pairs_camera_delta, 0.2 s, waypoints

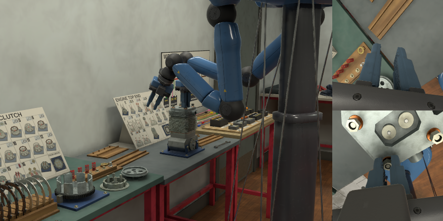R 96 -27 2077, 0 99 17, 83 -9 55, 12. L -62 -25 1857, -43 79 43, 90 40 16, 22. Base. Camera 1349, 0 -99 -17

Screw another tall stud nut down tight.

R: position x=+0 y=-1 z=-1 rotation rx=+0.0 ry=+28.1 rz=+4.7 grip=-12 | base forward=+0 left=+0 turn_left=+0.0
